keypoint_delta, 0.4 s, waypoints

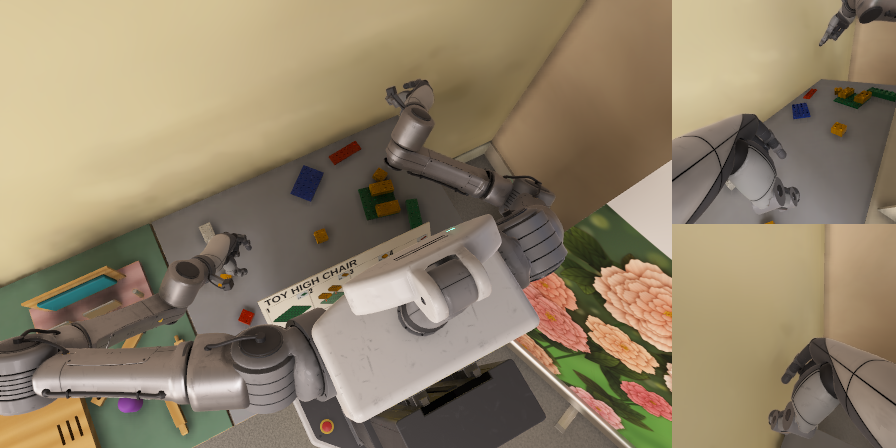R 205 1132 759, -41 73 55, 80 1 60, 26, tips 14 21 134, 16 80 135, 7 47 80, -11 43 71. L -183 1238 333, 39 92 -3, -8 1 -100, 28, tips 14 -20 134, 16 -82 136, 7 -47 80, -11 -43 71. Base. Camera 1335, 3 94 33, 100 -4 0

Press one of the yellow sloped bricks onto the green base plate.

R500500499503499503496499498t500500500i500500500m500500500r500500500 L432515468486504501490505491t500500500i500499500m500500500r500500499 B500500500
